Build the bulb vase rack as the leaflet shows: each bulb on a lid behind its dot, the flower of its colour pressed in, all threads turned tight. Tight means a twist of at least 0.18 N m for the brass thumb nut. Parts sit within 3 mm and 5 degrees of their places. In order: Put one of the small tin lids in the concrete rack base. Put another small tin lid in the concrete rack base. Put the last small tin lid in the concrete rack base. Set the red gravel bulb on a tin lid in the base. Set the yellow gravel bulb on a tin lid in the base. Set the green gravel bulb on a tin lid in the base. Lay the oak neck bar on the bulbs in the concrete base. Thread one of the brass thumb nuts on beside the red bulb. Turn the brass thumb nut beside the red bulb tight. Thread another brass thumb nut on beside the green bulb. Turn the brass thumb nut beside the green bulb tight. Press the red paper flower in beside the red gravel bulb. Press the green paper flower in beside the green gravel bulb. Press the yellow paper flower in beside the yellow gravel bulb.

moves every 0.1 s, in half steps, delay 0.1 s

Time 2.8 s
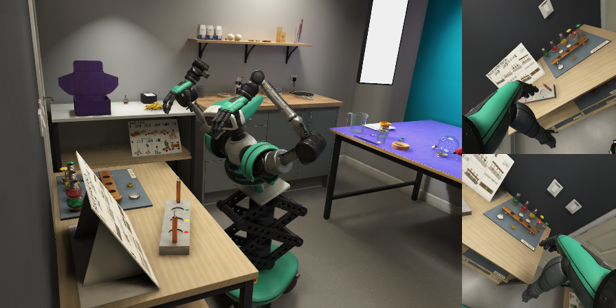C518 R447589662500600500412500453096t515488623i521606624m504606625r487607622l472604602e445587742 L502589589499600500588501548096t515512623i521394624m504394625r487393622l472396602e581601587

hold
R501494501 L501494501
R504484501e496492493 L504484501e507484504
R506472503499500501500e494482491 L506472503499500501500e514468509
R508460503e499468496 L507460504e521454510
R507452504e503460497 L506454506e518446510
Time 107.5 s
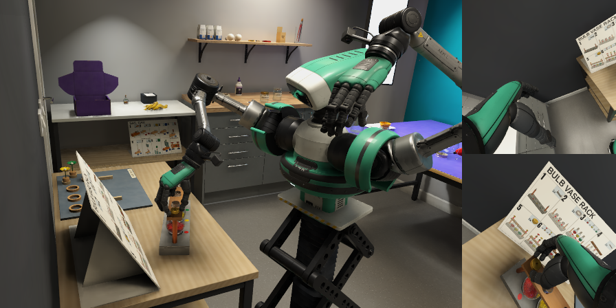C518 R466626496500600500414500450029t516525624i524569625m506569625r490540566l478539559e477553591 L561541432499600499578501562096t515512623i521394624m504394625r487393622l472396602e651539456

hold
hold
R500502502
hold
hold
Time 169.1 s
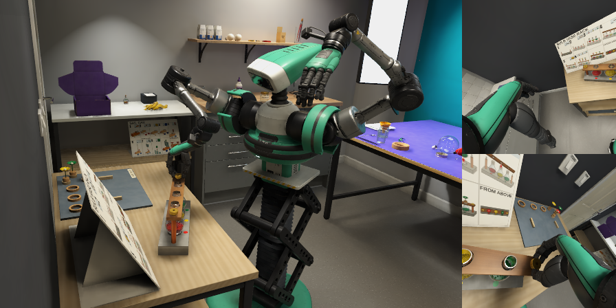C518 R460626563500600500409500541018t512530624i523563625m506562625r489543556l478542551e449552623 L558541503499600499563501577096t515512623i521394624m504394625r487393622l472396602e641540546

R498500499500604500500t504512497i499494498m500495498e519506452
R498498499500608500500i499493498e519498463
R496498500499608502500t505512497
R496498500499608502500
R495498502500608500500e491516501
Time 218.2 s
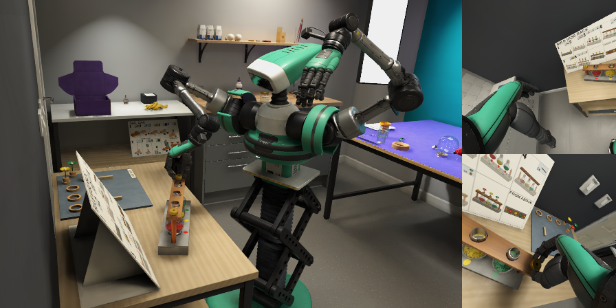C518 R460627563500600500400500504019t514529624i524562625m506563624r490540565l479539558e446552632 L558541503499600499563501577096t515512623i521394624m504394625r487393622l472396602e640540546

R498498499500530500500t503515496i499493498m500495498r500500497l501501497
R498498499500530500500t503517495i498492497m500494498r500500497l501500498
R498500499499530502500t504518495l500500498
R497500501499530502500t505520494i498491497m499493497r500500497l500500498
R499498502500530500500t506523492m499491496l500500498
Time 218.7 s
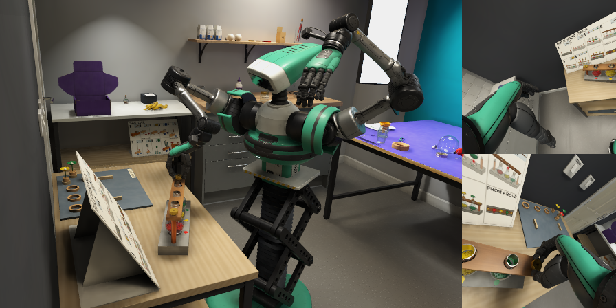C518 R459627563500600500405500531017t512529624i523561625m507563624r490540561l479539555e448552626 L558541503499600499563501577096t515512623i521394624m504394625r487393622l472396602e640540546

R499498502500532500500t507525492i498490497m499490496r500501497l500501498
R497500503500532500500l500501498
R499500504500530500500t509524492
R499500504500530500500r500501499l500501499e507500483
R499500504500532500500t512524492
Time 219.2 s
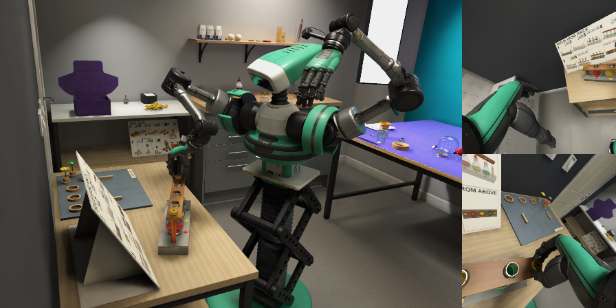C518 R459627563500600500417500556016t509530624i524560625m506563625r490541557l479541552e449553621 L558541503499600499563501577096t515512623i521394624m504394625r487393622l472396602e641540546

R499500504501530498500
R497500501500520500500t513525491m500492496r499501499
R496500499500508500500
Rt513524492i498489496m500494498r499501499
hold
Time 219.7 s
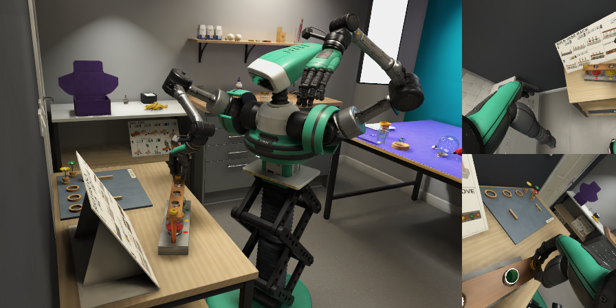C518 R460627563500600500428500569015t510530624i524561625m506561624r489543556l478541551e450554620 L558541503499600499563501577096t515512623i521394624m504394625r487393622l472396602e641540546

Rt511518494i498491497m500495498
Rt504506499i499497499m500498499
Rt500499500i500501500m500500499
Rt500499500i500501500m500501500
Rt501499500i500502500m500502500
Rt502499500i500503500m500503500
Rt503495500i500506500m500506500r500499501l500499501
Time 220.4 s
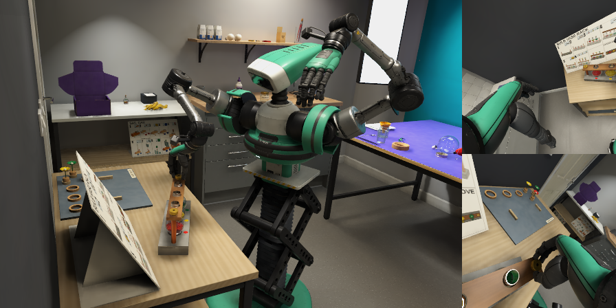C518 R459627563500600500428500569021t508527624i523563625m506563624r489543556l478541551e449554620 L558541503499600499563501577096t515512623i521394624m504394625r487393622l472396602e641540545

Rt505494500i500507500m500508501r500499502l500499504
Rt505495500m500506501r500498506l500499503
Rt504498500r500499504l501499506
Ri500501500
Rr500500502l501499504
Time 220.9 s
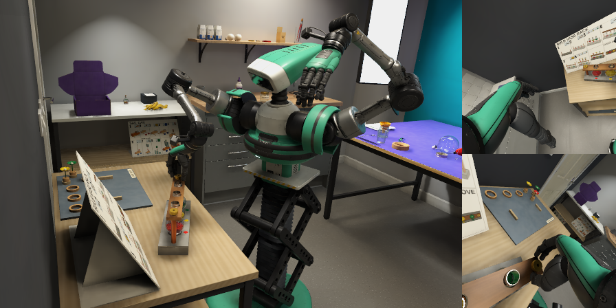C518 R459627563500600500428500569034t514521624i523571625m506571625r490541561l478540556e449554620 L558541503499600499563501577096t515512623i521394624m504394625r487393622l472396602e641540545

hold
Rr500500502
Rr500500502
R499494502t500497500i500504500m500504500r500500502
R497472501t500494500i500507500m500507500r500500502e509480506
R491454505e515460517
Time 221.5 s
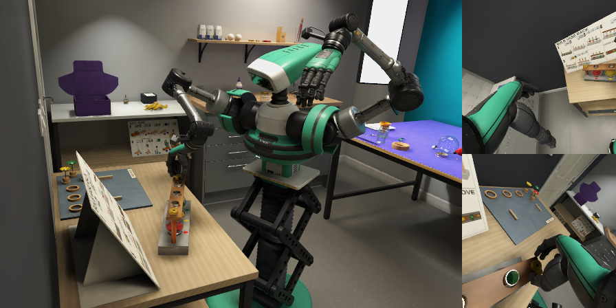C518 R459625563500600500428500569040t515519624i524575625m506575625r490540565l479539559e450552620 L558541503499600499563501577096t515512623i521394624m504394625r487393622l472396602e641540545

R464464520499502502500e502472533
R434486536499504504500e485490552
R414506547497506503500
R404512550496506505500
R402514551498506506500
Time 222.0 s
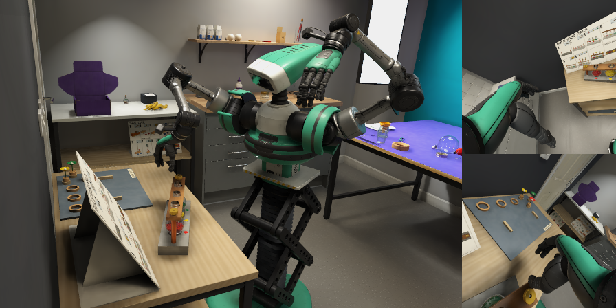C518 R441622572498600497430500572047t515516624i524578625m506578625r490540566l479539559e446550634 L558541503499600499563501577096t515512623i521394624m504394625r487393622l472396602e641540545

R404512552498506506500
R404512550496506505500
R404512550495504507500
R404514552497504507500
R404514552498506506500
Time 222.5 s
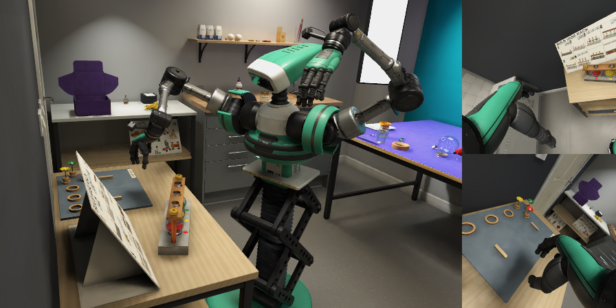C518 R415625584494600494434500575047t515516624i524578625m506578625r490540566l479539559e441556649 L558541503499600499563501577096t515512623i521394624m504394625r487393622l472396602e641540545

R402514551498506506500e486542544
R403514549497506507500e486550544
R402514551495506507500e489552539
R402514551495506507500e494542532
R402512551497506507500e495534522
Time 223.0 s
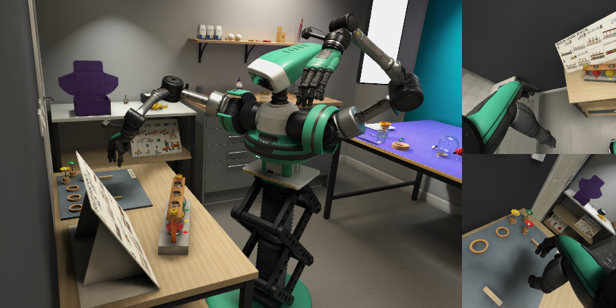C518 R388629597490599492438500579047t515516624i524578625m506578625r490540566l479539559e438568660 L558541503499600499563501577096t515512623i521394624m504394625r487393622l472396602e641540545

R403512549497506507500e496528511
R402512551498506506500
R404512550496506505500
R410510546495504507500e496520494 Le502500501
R421512541497504507500
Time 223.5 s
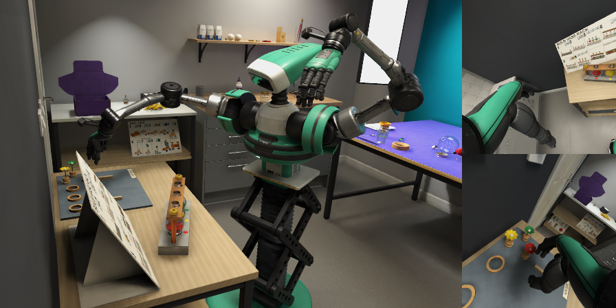C518 R362633609485598489442501582047t515516624i524578625m506578625r490540566l479539559e437574660 L558541503499600499563501577096t515512623i521394624m504394625r487393622l472396602e641540546

R442522531498504506500
R466528514
R485520505
hold
R500500500
